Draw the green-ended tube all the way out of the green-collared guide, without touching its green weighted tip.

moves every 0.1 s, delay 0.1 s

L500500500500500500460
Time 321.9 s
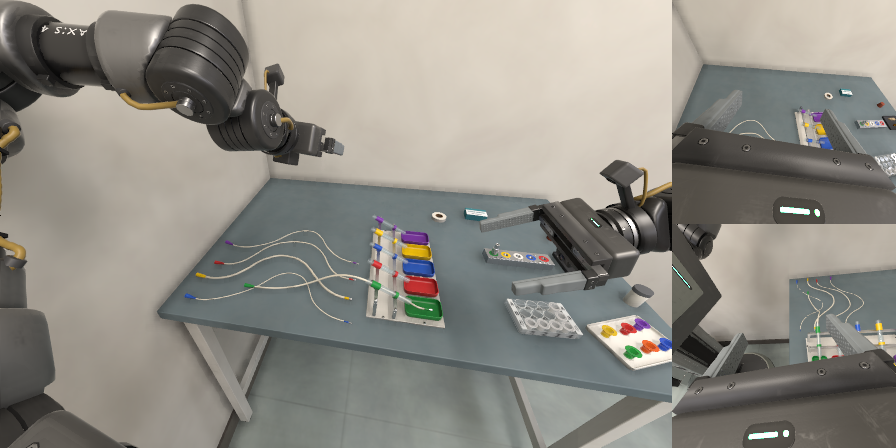C536 R559567322408537509506490599110e645563258 L489547384532543585593503464110e408503325

L502503499500501502460
L504508498501504504460
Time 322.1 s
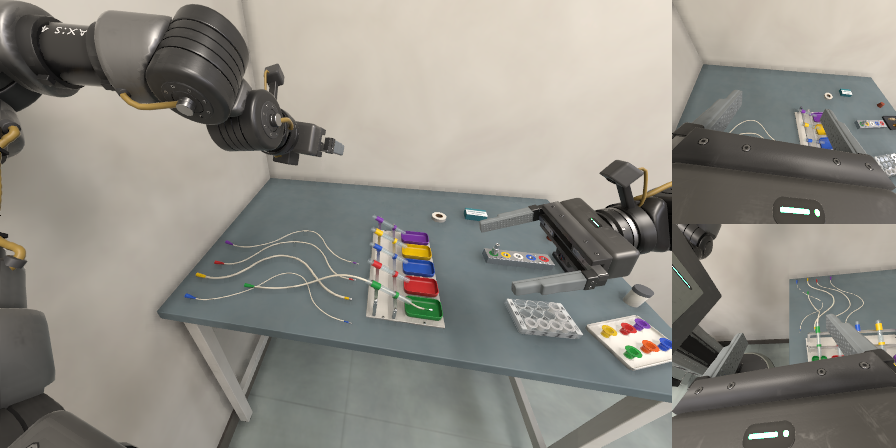C536 R559567322408537509506490599110e645563258 L489547384532543585593503464110e408503325

L508516495502507507500
L511524492503510511460
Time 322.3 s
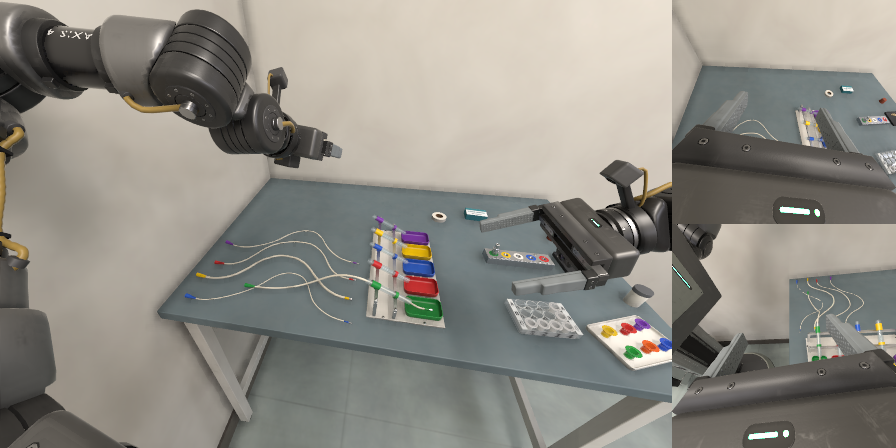C536 R559567322408537509506490599110e645563258 L490550383533543584591508459082e408504327

L513529489503512514465
L513531486503514515500
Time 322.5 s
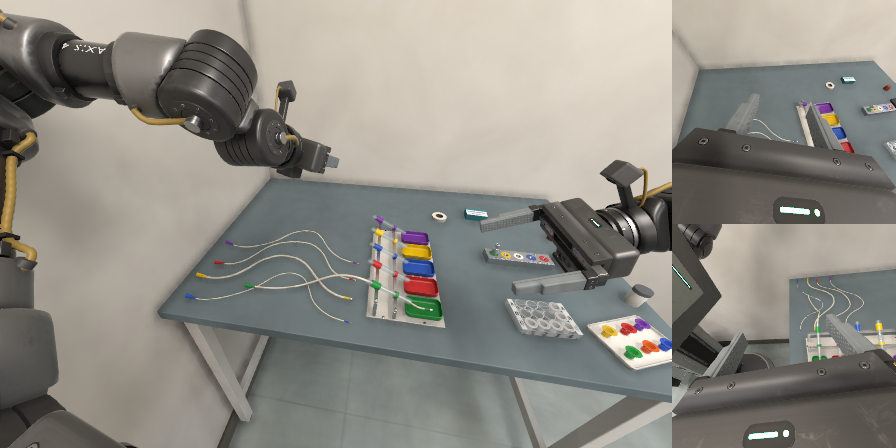C536 R559567322408537509506490599110e645563258 L493554381535544582588515454060e409505328

L511532484504514515500
L509533483504514515500e506510509
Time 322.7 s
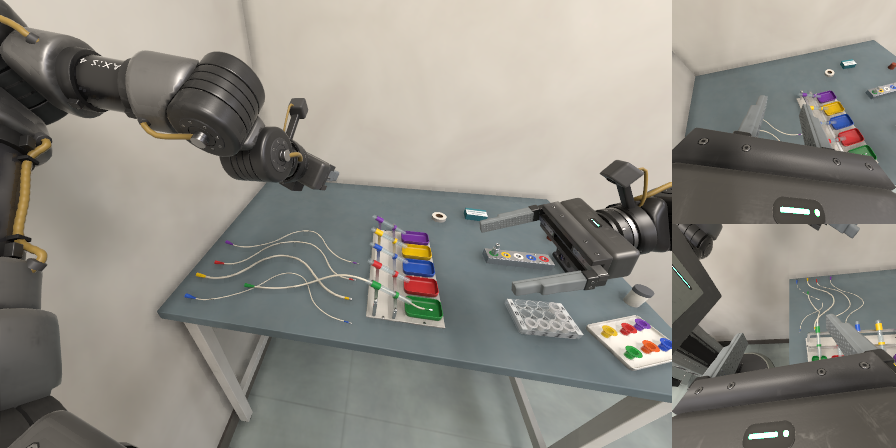C536 R559567322408537509506490599110e645563258 L495561379538547580581525447047e411507330

L508532482504514515500e508509508
L508532481504514515500e508509509
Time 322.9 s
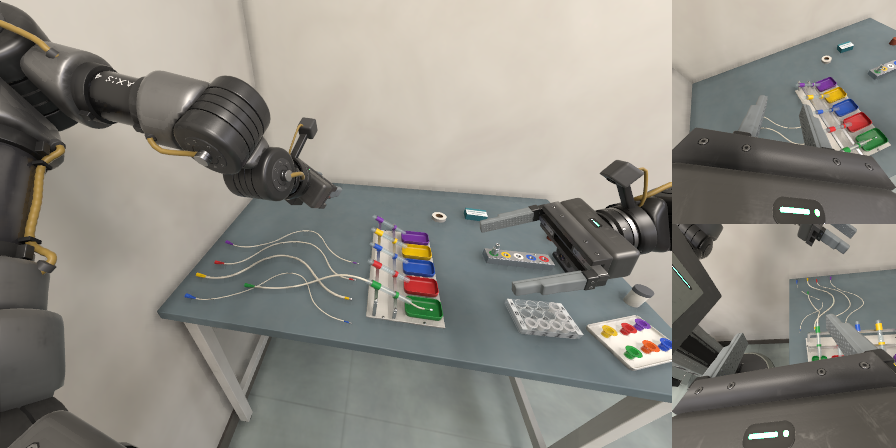C536 R559567322408537509506490599110e645563258 L497567375541548578572535440047e412509332

L507532481503514515500
L506533480503514516500
